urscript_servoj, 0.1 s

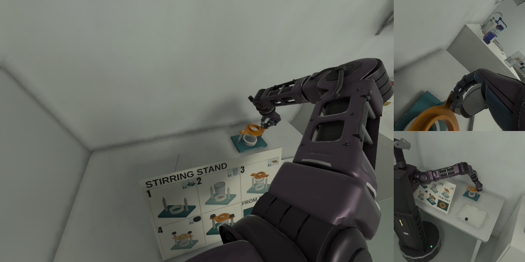R joints -41 116 -2 83 79 -63 121, 370 -597 124, 0 0 -100, -27 -96 0, 21, tips 10 23 104, 20 55 105, 4 57 105, -9 36 47, -18 35 43. Torso joints 618. Base. Head -30 46. Camera 121 -44 590, 60 -35 -72, -50 -87 0
servoj([-0.7177, 2.0176, -0.0381, 1.4546, 1.3806, -1.0924, 2.1142])
rq_move(189)
set_thumb([0.010, 0.023, 0.104])
set_index([0.020, 0.055, 0.105])
set_middle([0.004, 0.057, 0.105])
set_ring([-0.009, 0.036, 0.047])
set_little([-0.018, 0.035, 0.043])
set_torso([0.618])
set_base([0.000, 0.000, 0.0000])
set_head([-0.5253, 0.8019])

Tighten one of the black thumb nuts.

servoj([-0.9305, 2.1082, 0.0778, 1.2546, 1.6606, -1.2172, 2.2445])
rq_move(240)
set_thumb([0.018, 0.048, 0.095])
set_index([0.018, 0.044, 0.102])
set_middle([0.004, 0.043, 0.100])
set_torso([0.619])
set_base([0.000, 0.000, 0.0001])
